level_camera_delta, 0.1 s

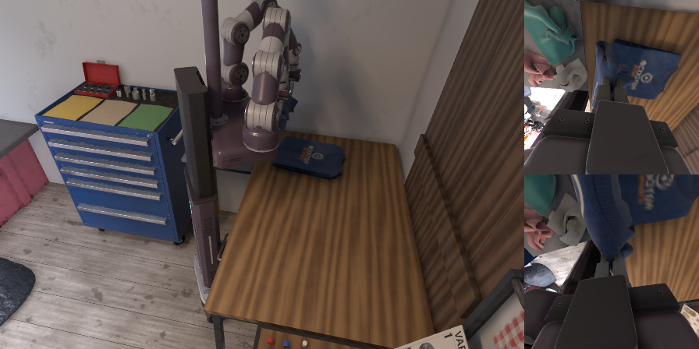R 96 748 1366, 0 100 0, 96 0 -29, 10. L 161 749 1572, 0 100 0, 96 0 -29, 10. Base. Camera 1865, 2 64 77, 100 -3 0

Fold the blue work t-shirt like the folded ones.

R510502495500500500496 L510501495500500500497 B500500500
